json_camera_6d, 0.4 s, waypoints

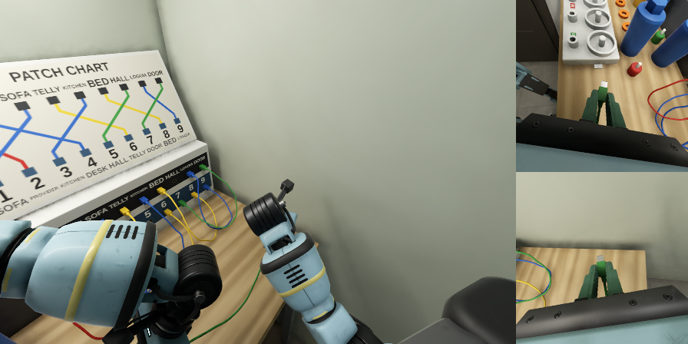R 62 141 642, 23 26 94, 94 21 -28, 15. L -206 335 352, -53 84 8, -59 -44 68, 15. Base. Head -22 34. Camera 603, 0 -83 -56
{"right": {"position": [0.062, 0.141, 0.642], "rotation": [0.272, -0.942, 0.197, 0.935, 0.210, -0.284], "gripper": 0.015}, "left": {"position": [-0.206, 0.335, 0.352], "rotation": [-0.603, -0.315, -0.733, -0.593, -0.437, 0.676], "gripper": 0.015}, "base": [0.000, 0.000, 0.000], "head": [-0.380, 0.592]}

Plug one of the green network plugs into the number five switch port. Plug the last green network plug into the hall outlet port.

{"right": {"position": [-0.020, 0.050, 0.676], "rotation": [-0.083, -0.969, 0.233, 0.992, -0.057, 0.114], "gripper": 0.000}, "left": {"position": [-0.257, 0.225, 0.412], "rotation": [-0.738, -0.496, -0.458, -0.154, -0.537, 0.830], "gripper": 0.000}, "base": [0.000, 0.000, 0.000], "head": [-0.380, 0.592]}
